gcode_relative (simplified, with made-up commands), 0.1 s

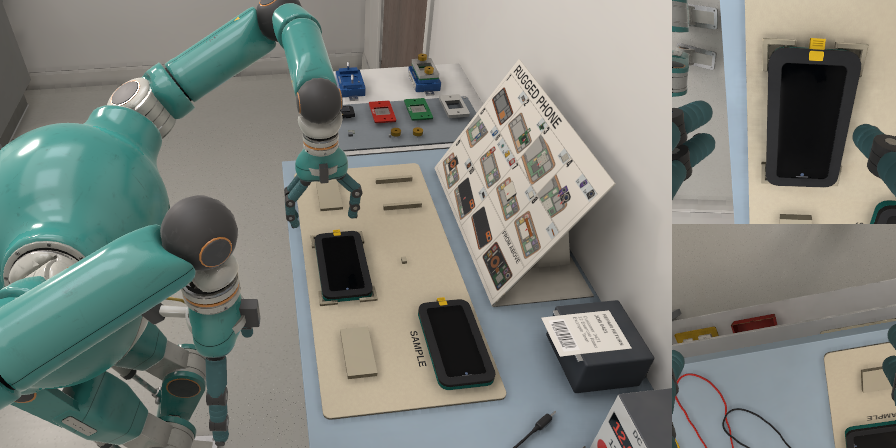R 343 -358 210, 0 0 -100, 0 100 0, 126, tips 0 -75 146, 12 74 147, -12 74 147. L 442 64 109, 1 -1 -100, 99 14 1, 91, tips 0 54 146, 12 -53 147, -12 -54 147. Base. Camera 482 -786 834, -2 75 -66, 100 1 -1

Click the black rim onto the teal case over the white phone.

T2 G91 G1 X-3.4 Y3.5 Z5.2 A0.0 B0.0 C0.0 S90.4
